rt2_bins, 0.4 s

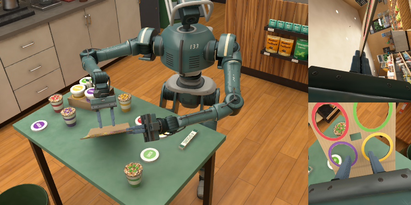R 589 -220 196, 56 32 -76, 50 -87 0, 44. L 677 -66 268, 75 -57 34, 58 34 -74, 2. Base. Camera 1491 359 1048, -76 -29 -58, -32 95 -6

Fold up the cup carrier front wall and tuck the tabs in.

0 100 110 121 121 132 125 152 118 122 140 156 77 125 254 128 128 128
